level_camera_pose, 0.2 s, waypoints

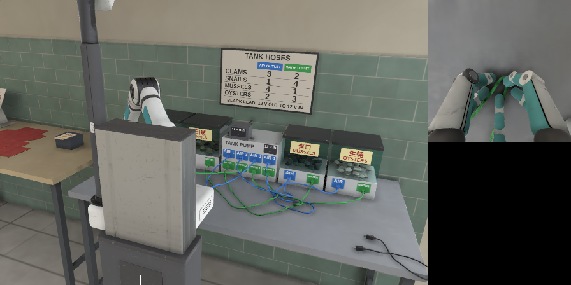R -407 735 1573, 1 100 0, 75 0 66, 37, tips 0 -25 147, 20 -4 144, 18 25 147, -14 19 146, -27 -9 147. Base. Camera 751, 1 34 94, 100 -2 0
R398684643501600500575500566037t500500500i500500500m500500500r500500500l500500500 B500500500

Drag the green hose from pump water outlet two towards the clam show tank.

R398683643500600500575500566040t500496500i521482507m499499499r498506501l497500500
